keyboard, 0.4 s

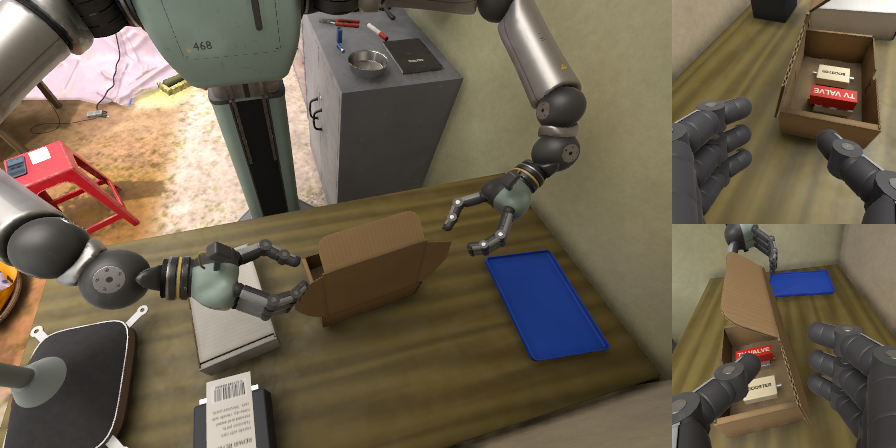R -60 445 202, 92 34 18, 19 1 -98, 36, tips 0 -27 145, 23 26 147, 0 26 146, -23 26 147. L 270 511 326, -69 52 -50, -53 10 84, 50, tips 0 35 145, 23 -33 147, 0 -33 147, -23 -33 147. Base. Camera 674, 2 82 57, 100 -2 0

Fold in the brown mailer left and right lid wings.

R> a1 f1 L> a1 r5 s12 i2 q1 j4
